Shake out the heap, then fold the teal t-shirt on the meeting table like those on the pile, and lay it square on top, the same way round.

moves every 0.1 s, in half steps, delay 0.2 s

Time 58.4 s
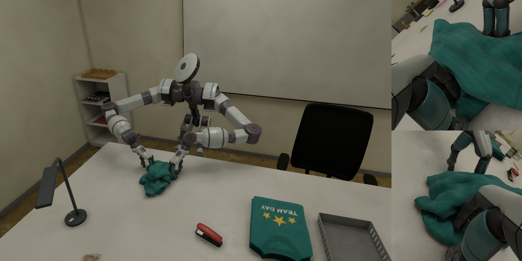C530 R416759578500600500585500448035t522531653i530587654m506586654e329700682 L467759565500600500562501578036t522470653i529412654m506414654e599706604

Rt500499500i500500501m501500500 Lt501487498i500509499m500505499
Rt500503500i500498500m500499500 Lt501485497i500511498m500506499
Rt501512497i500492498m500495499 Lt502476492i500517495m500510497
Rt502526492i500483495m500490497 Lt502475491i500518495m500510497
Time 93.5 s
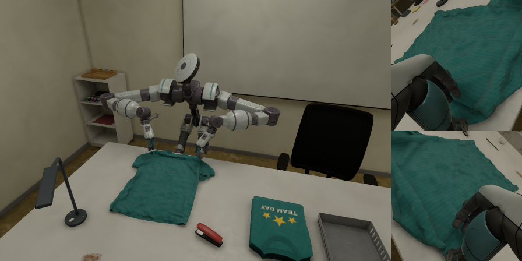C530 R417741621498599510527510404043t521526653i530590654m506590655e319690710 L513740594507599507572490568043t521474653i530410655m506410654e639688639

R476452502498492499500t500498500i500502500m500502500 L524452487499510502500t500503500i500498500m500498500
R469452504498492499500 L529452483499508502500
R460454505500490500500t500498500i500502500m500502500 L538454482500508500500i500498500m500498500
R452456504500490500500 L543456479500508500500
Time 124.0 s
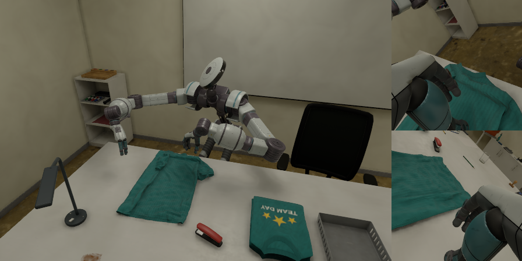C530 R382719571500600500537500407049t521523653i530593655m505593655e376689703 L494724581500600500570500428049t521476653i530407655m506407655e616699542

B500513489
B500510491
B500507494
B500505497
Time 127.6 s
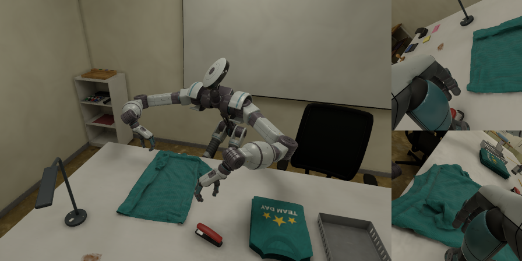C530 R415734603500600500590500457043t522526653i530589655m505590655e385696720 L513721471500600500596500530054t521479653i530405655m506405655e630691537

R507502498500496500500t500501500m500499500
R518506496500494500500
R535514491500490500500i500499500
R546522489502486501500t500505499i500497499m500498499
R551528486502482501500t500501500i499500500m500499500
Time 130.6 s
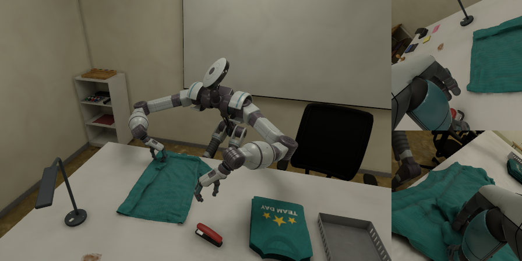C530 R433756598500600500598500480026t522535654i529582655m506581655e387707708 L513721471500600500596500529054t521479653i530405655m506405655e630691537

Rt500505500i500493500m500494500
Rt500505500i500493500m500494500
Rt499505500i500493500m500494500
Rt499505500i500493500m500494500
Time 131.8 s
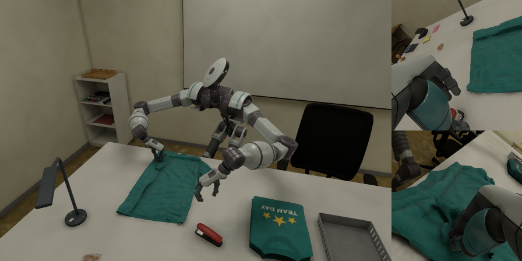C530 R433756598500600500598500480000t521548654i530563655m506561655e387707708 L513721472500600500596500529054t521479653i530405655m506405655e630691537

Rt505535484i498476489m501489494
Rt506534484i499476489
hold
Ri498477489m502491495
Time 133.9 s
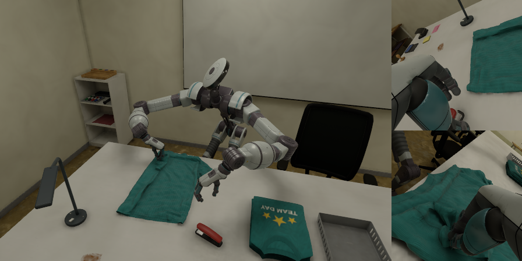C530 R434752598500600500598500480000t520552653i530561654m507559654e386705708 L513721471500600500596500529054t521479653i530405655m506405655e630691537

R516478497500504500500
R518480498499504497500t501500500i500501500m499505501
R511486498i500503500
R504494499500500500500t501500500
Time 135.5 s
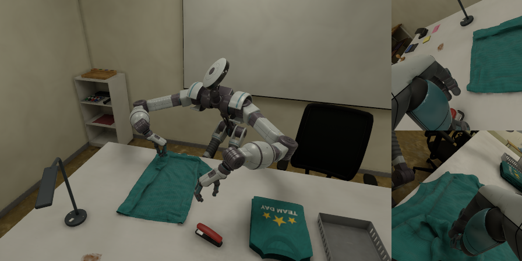C530 R438745598500600500597500476000t520551653i530565655m506563655e386703707 L513721471500600500596500529054t521479653i530405655m506405655e630691537

Rt501504499m500499500
Rt501501500i499500500m500501501
Rt501491501i500510501m500510501
Rt501479501i501517501m500519501
Rt501477500i500519500m500516499
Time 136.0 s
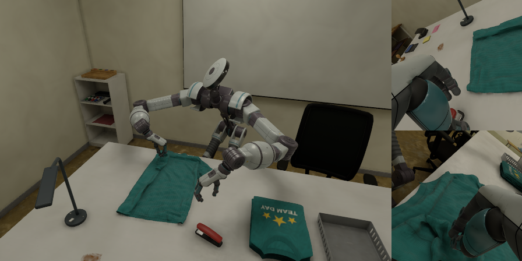C530 R438745598500600500597500476000t520551653i530566655m506564654e386703707 L513721471500600500596500529054t521479653i530405655m506405655e630691537

Rt500484500i500515500m500515500
Rt500493500i499508499
hold
hold
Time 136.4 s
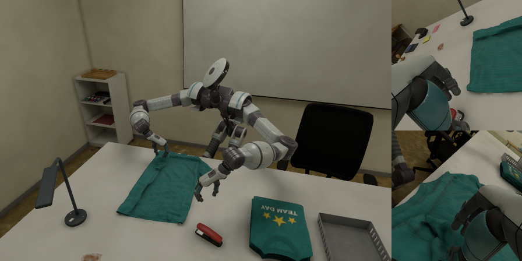C530 R438745598500600500597500476037t521528653i530586655m506585654e386703707 L513721471500600500596500529054t521479653i530405655m506405655e630691537

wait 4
R498516493500498500500
R498532487500494500500
R500542489500492500500
R498542493500494500500e503510491
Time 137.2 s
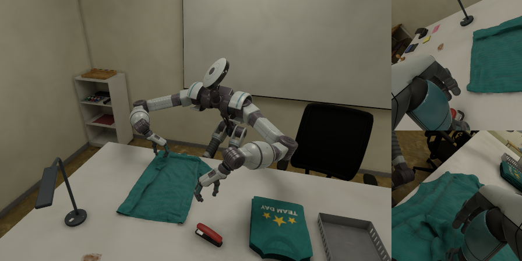C530 R438746597500600500597500477040t521527653i530588654m506588655e386704706 L513721472500600500596500529054t521479653i530405655m506405655e630691537

R498542499
R500538500
R500526500
R500510500
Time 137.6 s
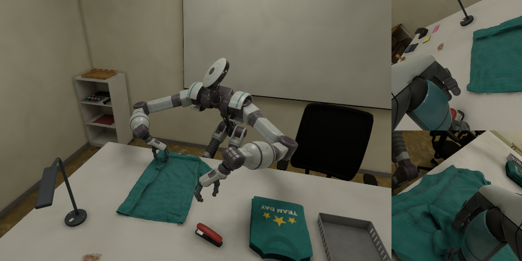C530 R438754596500600500598500481040t521527653i530588654m506588655e387707704 L513721471500600500596500529054t521479653i530405655m506405655e630691537

hold
hold
hold
Rt500504500i500499500m500498500
Rt500507500i500495500m500495500
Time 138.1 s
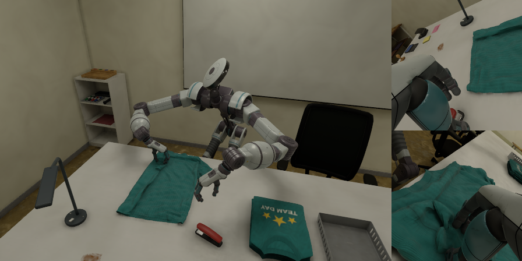C530 R438758596500600500598500481040t521527653i530588654m506588655e387708705 L513721472500600500596500529054t521479653i530405655m506405655e630691537

Ri500492500m500495500
Rt500506500i500496500m500495500
Rt500505500i500495500m500495500
Rt500505498i500497499m500498499
Rt502518495i500488497m500494498
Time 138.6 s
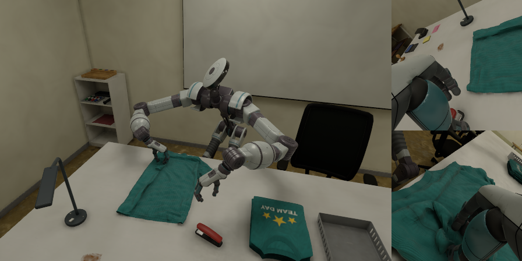C530 R438758596500600500598500481028t521534654i530582655m506583655e387708705 L513721472500600500596500529054t521479653i530405655m506405655e630691537

Rt503527491i500482495m500491497
Rt503525491i499483495m500491497
Rt502518492i499487495m500492497
Rt502518492i499485494m500494498
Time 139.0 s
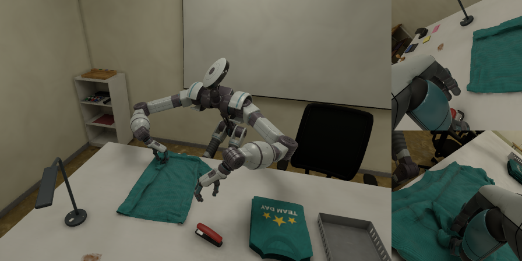C530 R438758596500600500598500481003t523550649i530571652m506576653e387708705 L513721471500600500596500529054t521479653i530405655m506405655e630691537

Rt503519492m501494498
Rt503519492i500483494
Rt503520492m500495499
Ri500482493m500494498
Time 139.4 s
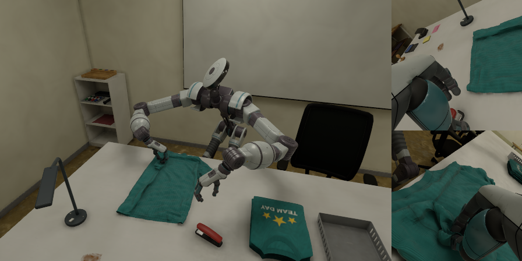C530 R438758596500600500598500481000t522553649i529572653m506570651e387708705 L513721472500600500596500529054t521479653i530405655m506405655e630691537

Rt503521491i500481493m500494498
Rt503522491m500494498
hold
Rt503523490i499480492m501494498
Ri499479492m501493498
Rt503524489
Rm500493497
Rt503525489i499479491m500493497
R500500500
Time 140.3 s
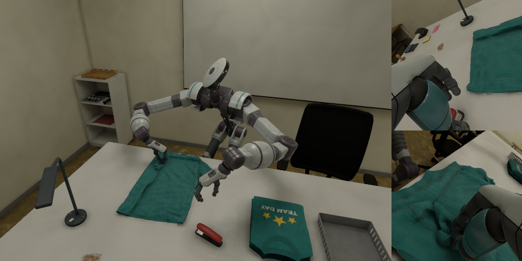C530 R438758596500600500598500481000t523552651i530571654m506567653e387708705 L513721472500600500596500529054t521479653i530405655m506405655e630691537

Ri499478491m501493497
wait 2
Rt502526488m500492496
R502492501
R504478499500502500500
R509468499
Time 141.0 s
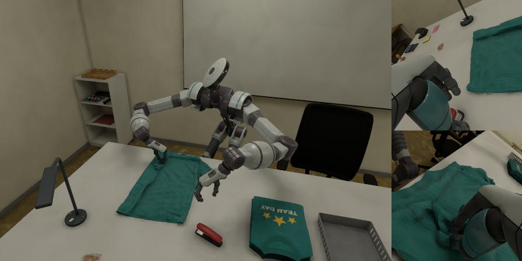C530 R438757596500600500598500481000t523552651i532569654m506567653e387708705 L513721471500600500596500529054t521479653i530405655m506405655e630691537

R511466500500504500500
R515468499
R520470498500504500500
R525472496
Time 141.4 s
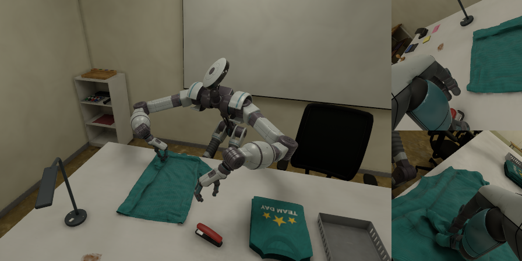C530 R440750596500600500598500478000t523552651i532569654m506566653e387706704 L513721472500600500596500529054t521479653i530405655m506405655e630691537

R527474495500504500500
R525480494e497488490
R514490496
hold
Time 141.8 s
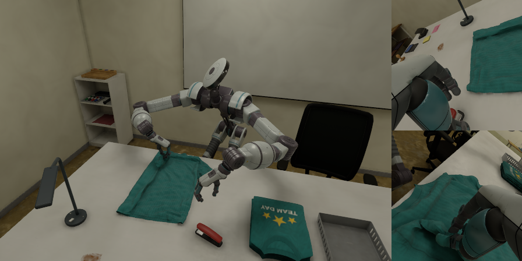C530 R445746595500600500597500476000t523552651i532569654m506566653e387705703 L513721471500600500596500529054t521479653i530405655m506405655e630691537

hold
hold
hold
R509492499
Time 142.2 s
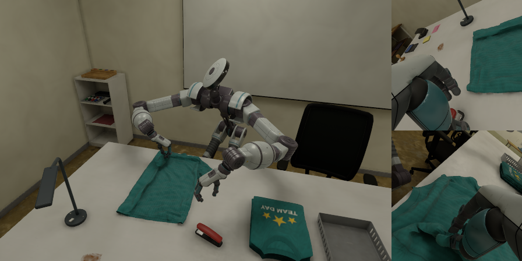C530 R446745595500600500597500476000t523552651i532569654m506566653e386704702 L513721472500600500596500529054t521479653i530405655m506405655e630691537

R517484495500496500500
R529480491500494500500
R536482487500492500500
R539490486500490500500
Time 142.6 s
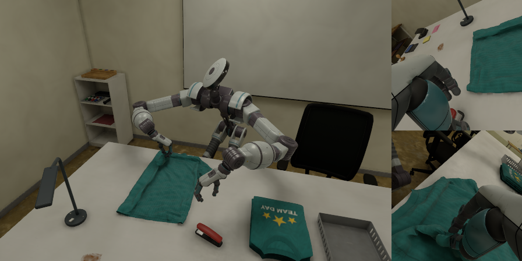C530 R448743594500600500597500478000t523552651i532569654m506566653e386703701 L513721472500600500596500529054t521479653i530405655m506405655e630691537

R540500484500486500500
R540514484500484500500
R541524485500482500500
R537530485501484498500e511514462
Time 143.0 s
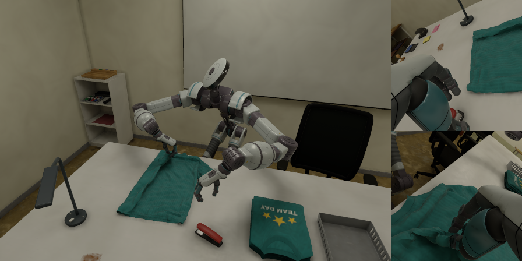C530 R456742591500600500599500486000t523552651i532569654m506566653e387704693 L513721472500600500596500529054t521479653i530405655m506405655e630691537

R532532488500484500500
R527534490500484500500
R522538491500486500500
R515534493500488500500
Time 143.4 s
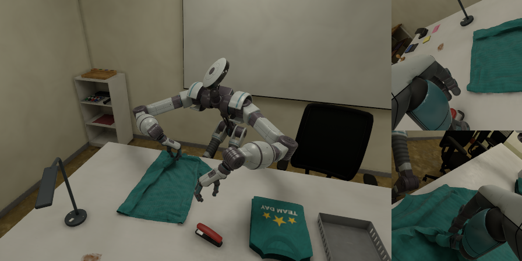C530 R464748589500600500600500498000t523552651i532569654m506566653e390707685 L513721471500600500596500529054t521479653i530405655m506405655e630691537

R510528495500492500500
R505514498
hold
hold
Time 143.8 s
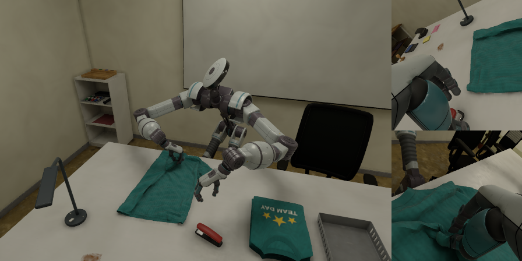C530 R467754587500600500600500505000t523552651i532569654m506566653e392712680 L513721471500600500596500529054t521479653i530405655m506405655e630691537

R500500500
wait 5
R500500500500498500500
R498498499500500500500
R493486502500504500500
R485474505500508500500
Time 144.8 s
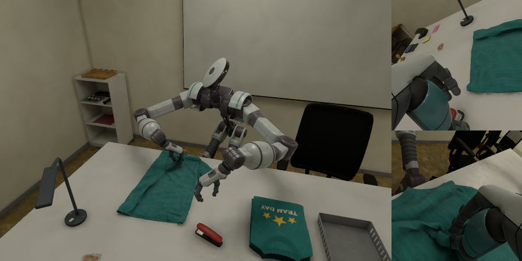C530 R467754587500600500600500506000t523552651i532569654m506566653e392712680 L513721472500600500596500529054t521479653i530405655m506405655e630691537

R474458508500510500500e485470524
R467448510500514500500e483468530
R462446512500516500500e485472535
R459450513500516500500e487476538
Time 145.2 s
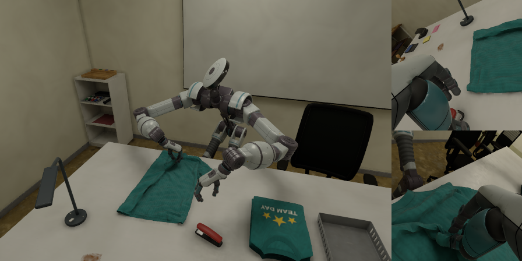C530 R464750588500600500600500501000t523552651i532569654m506566653e391709683 L513721471500600500596500529054t521479653i530405655m506405655e630691537

R455452514500514500500e487472538
R452452515500512500500
R450452514500512500500
R448454515500514500500
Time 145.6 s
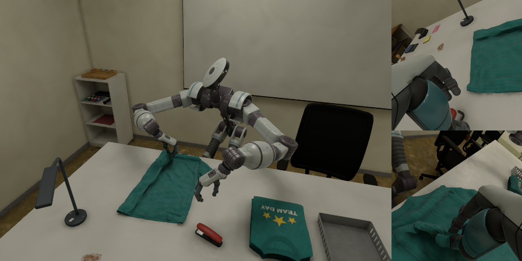C530 R455739591500600500599500490000t523552651i532569654m506566653e388703690 L513721472500600500596500529054t521479653i530405655m506405655e630691537

R445462517500514500500
R443472518500512500500
R443484518500510500500e494484540
R441494517502510501500e495484538
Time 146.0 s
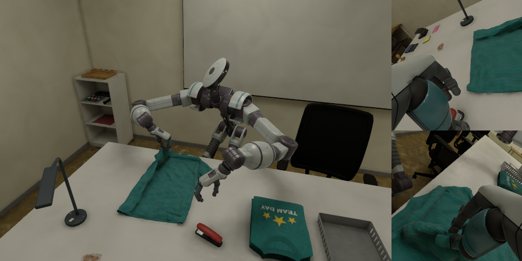C530 R445729594500600500598500480000t523552651i532569654m506566653e386699698 L513721471500600500596500529054t521479653i530405655m506405655e630691537

R438500518502508501500e496488535
R438500518500506500500
R448500515500504500500
R462500510500504500500
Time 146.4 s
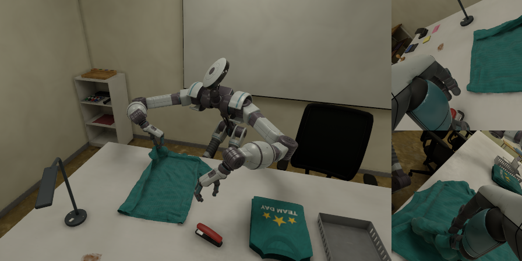C530 R432727597500600500596500474000t523552651i532569654m506566653e385696706 L513721472500600500596500529054t521479653i530405655m506405655e630691537

R483500507
R495500502
hold
hold
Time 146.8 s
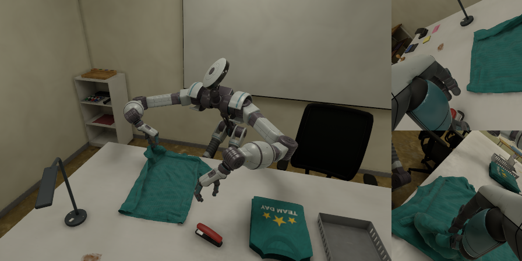C530 R424727600501600500596499471000t523552651i532569654m506566653e384696711 L513721472500600500596500529054t521479653i530405655m506405655e630691537

hold
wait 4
R512504496500498500500
R524508492
R540516489500496500500
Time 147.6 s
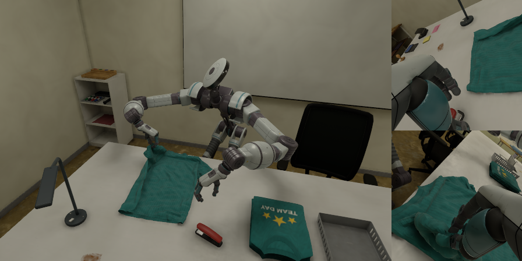C530 R424727600500600500596500471000t523552651i532569654m506566653e384696711 L513721471500600500596500529054t521479653i530405655m506405655e630691537

R549522488500496500500
R554526485500494500500e502508475
R550526484500494500500
R550528486500492500500
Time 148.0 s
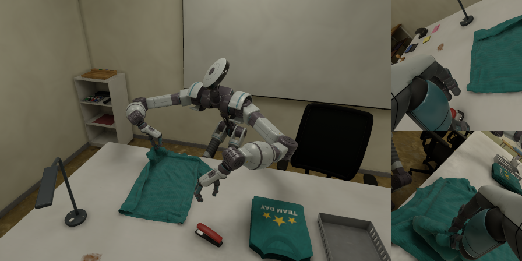C530 R432730598500600500596500473000t523552651i532569654m506566653e385698707 L513721471500600500596500529054t521479653i530405655m506405655e630691537

R550534486500492500500
R546536484500490500500
R545540486498490499500
R543542488498490499500
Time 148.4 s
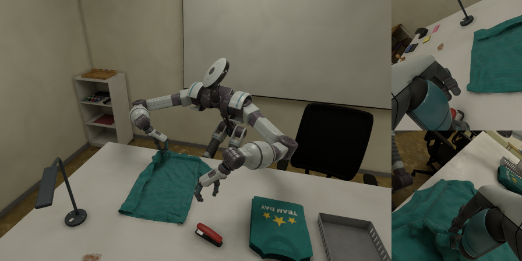C530 R442736595500600500598500478000t523552651i532569654m506566653e386701701 L513721472500600500596500529054t521479653i530405655m506405655e630691537

R540544489500490500500
R534546489500490500500e507518475
R531550492500492500500
R524540493500494500500
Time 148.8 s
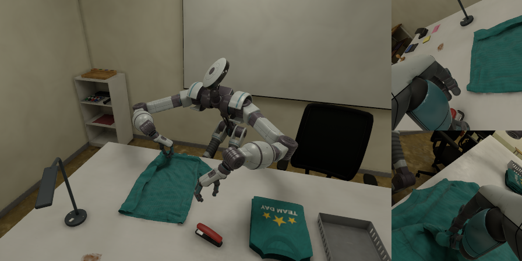C530 R451745592500600500599500486000t523552651i532569654m506566653e388706695 L513721472500600500596500529054t521479653i530405655m506405655e630691537

R516532497500496500500
R508516496
hold
hold
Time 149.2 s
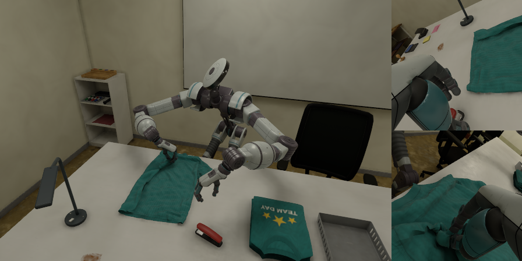C530 R456754591500600500600500490000t523552651i532569654m506566653e389709691 L513721471500600500596500529054t521479653i530405655m506405655e630691537

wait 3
Rm501493497
Rt501515494i497488495m500499499
Rt499494500i498504499m500511501
Rt499480502i498515500m500516501
Rt500476503i499516501m500518502
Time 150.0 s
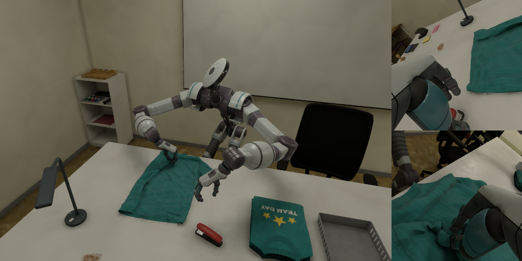C530 R456754590500600500600500490000t522552651i531570654m506567653e389710691 L513721471500600500596500529054t521479653i530405655m506405655e630691537

Ri500513501
Rt500493500i500504500m500505500
Rt500499500m500501500
hold
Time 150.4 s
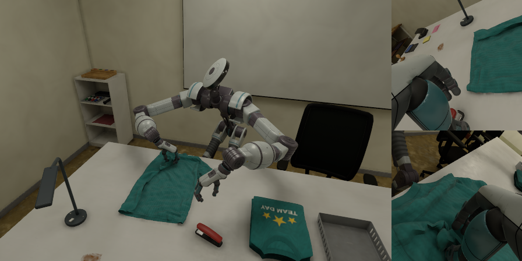C530 R456754590500600500600500490035t522530654i530586655m506586655e389710691 L513721471500600500596500529054t521479653i530405655m506405655e630691537

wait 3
R514498496
R528498493t500499500i500502500m500501500
R547494487
R559492483e509502463
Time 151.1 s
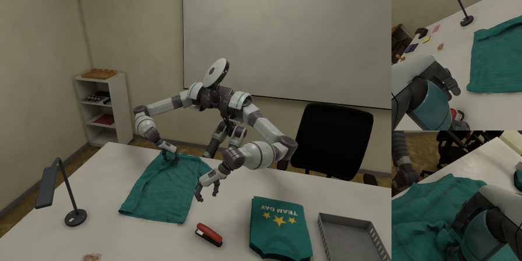C530 R457754590500600500600500490035t522530653i530586654m506586654e389710691 L513721472500600500596500529054t521479653i530405655m506405655e630691537

R564486480t500498500i500502500m500502500e510498455
R564482482i500501500e510496455
R563478484t500497500i500502500m500503500e512498455
R561474483t500499500i500501500m500501500e511496457
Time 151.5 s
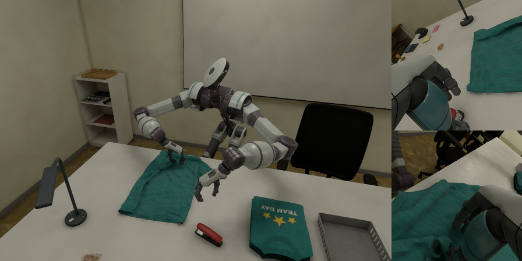C530 R468752587500600500600500490038t522529653i530588654m506587654e391711683 L513721471500600500596500529054t521479653i530405655m506405655e630691537

R560472485t500498500i500502500m500502500e511492457
R560472487500502500500m500501500
R558468487t500498500i500502500m500502500
R558468487499504497500i500501500m500501500
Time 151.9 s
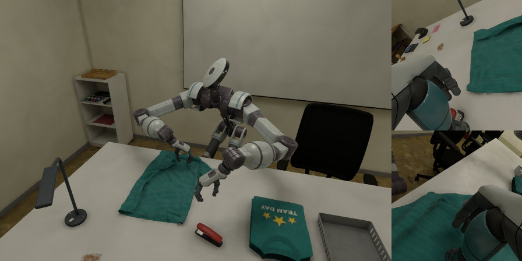C530 R483747584499600500600501490043t522526653i530590655m506590655e394709671 L513721472500600500596500529054t521479653i530405655m506405655e630691537

R558466487t500498500i500502500m500502500
R557464488i500501500m500501500
R556460490500502500500t500498500i500502500m500502500
R556458490i500501500m500501500e517474453
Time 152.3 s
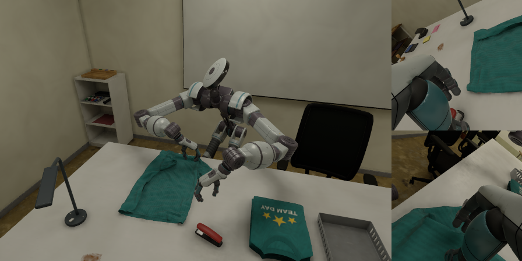C530 R493741581500600500599500488046t521525653i530591655m506592655e397708665 L513721471500600500596500529054t521479653i530405655m506405655e630691537

R555456490500502500500t500498500i500501500m500501500
R552456491i500501500m500501500
R542464496500502500500
R529472497t500499500
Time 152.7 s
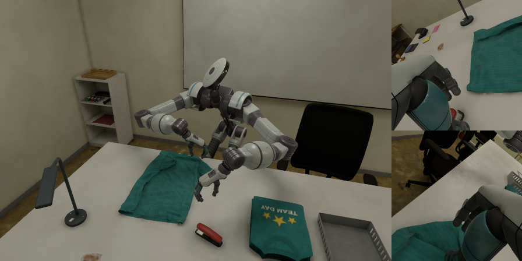C530 R505732579500600500599500487049t521523653i530593655m506593655e400703655 L513721471500600500596500529054t521479653i530405655m506405655e630691537

R515484499
hold
hold
hold
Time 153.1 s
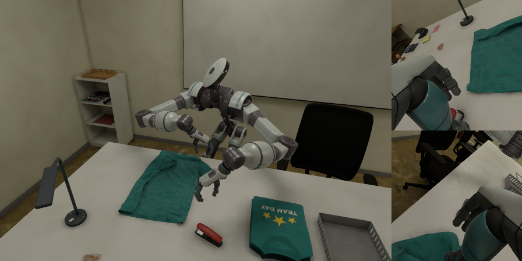C530 R512726578499600500599501486051t521522653i530594655m506594655e403700649 L513721471500600500596500529054t521479653i530405655m506405655e630691537

hold
R510502497501496498500 L487506500500504500500
R517506493501492498500 L472512496500508500500
R527512488500486500500 L453522494500514500500
